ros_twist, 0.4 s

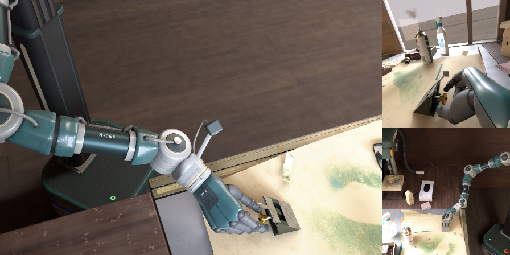R 681 -280 36, 71 34 -62, 58 -78 25, 19, tips 15 23 124, 16 70 125, 6 43 68, -10 42 59, -22 41 53. Camera 723 -685 810, -27 55 -79, 89 45 1

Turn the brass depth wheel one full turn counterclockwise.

twist: {linear: {x: -0.001, y: 0.000, z: -0.004}, angular: {x: 0.87, y: 0.67, z: 0.02}}
gripper: {position: 0.020}
thumb: {thumb_x: 0.000, thumb_y: 0.000, thumb_z: 0.000}
index: {index_x: -0.002, index_y: 0.002, index_z: 0.000}
middle: {middle_x: 0.000, middle_y: 0.001, middle_z: 0.007}
ring: {ring_x: 0.000, ring_y: -0.001, ring_z: 0.008}
little: {little_x: 0.000, little_y: -0.001, little_z: 0.007}
